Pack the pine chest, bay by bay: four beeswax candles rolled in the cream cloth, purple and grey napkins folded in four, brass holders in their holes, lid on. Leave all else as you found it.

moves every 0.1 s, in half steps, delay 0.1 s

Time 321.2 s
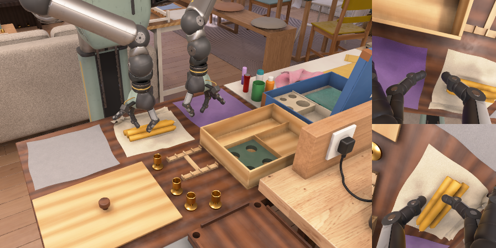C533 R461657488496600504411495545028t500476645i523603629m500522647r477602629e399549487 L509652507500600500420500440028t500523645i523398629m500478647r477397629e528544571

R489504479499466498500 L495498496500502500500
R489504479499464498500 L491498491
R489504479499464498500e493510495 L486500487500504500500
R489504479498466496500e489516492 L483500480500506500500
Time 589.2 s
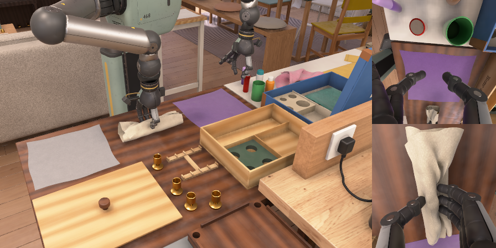C533 R465664507494599510450488586020t500476644i523514646m500514646r477513646e406567478 L554643568492600496550500414030t500525644i523398629m500477647r477398629e582543636

R500488500497500499500
R501486502496500497500
R499486503e501486502
R499486503497500499500r500494498e503484501
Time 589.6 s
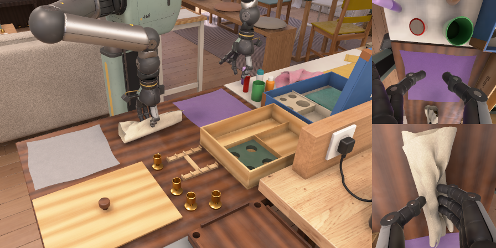C533 R465662507495600508450491586020t500476644i523514646m500513646r477513646e405566478 L554643568492600496550500414030t500525644i523398629m500477647r477398629e582543636

R499486503497500499500m500494498e503484501
R499488503497500499500t500506499i500496500m500496500r500496500e503484501
R498488501497500499500i500497500m500496500r500497500e503482501
R499488503497500499500t500503500i500497500r500497500e503488501
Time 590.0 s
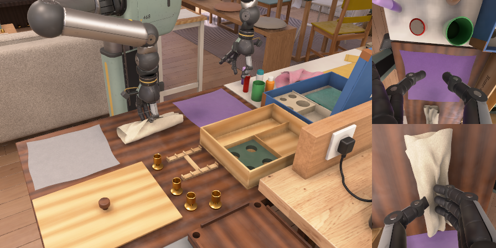C533 R465660507496600506450493586004t500486641i523508644m500507644r477507645e405562478 L554643568492600496550500414030t500525644i523398629m500477647r477398629e582544636

R499488503496500497500t500503500i500496500m500496500r500496500e501492502
R499490503t500504500
R499490503497500499500i500497500m500497500r500497500
R498490501497500499500t500504499i500497499m500496499r500497499
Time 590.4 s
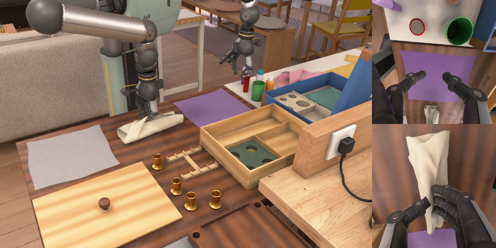C533 R465658507498600504450495587000t500488642i523504645m500505645r477504645e404560478 L554643568492600496550500414030t500525644i523398629m500477647r477398629e582544636

R498492501t500502500i500498500m500496499r500498500
R499494503t500500501i500500501m500497500r500500501
Rt500498501m500498500r500501501
Rt500497501i500501501r500501501
